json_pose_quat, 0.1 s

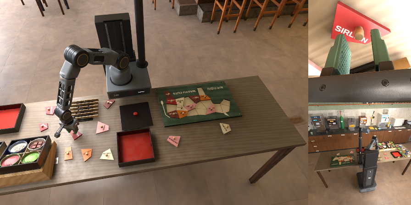R 359 -346 35, 0 0 -100, -40 -92 0, 32. Base. Camera 1135 42 1148, -63 11 -77, 18 98 0
{"arm": {"position": [0.359, -0.346, 0.035], "rotation": [0.000, -0.979, 0.202, 0.002], "gripper": 0.032}, "base": [0.000, 0.000, 0.000]}

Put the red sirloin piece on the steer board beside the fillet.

{"arm": {"position": [0.366, -0.349, 0.017], "rotation": [0.000, -0.979, 0.202, 0.001], "gripper": 0.022}}
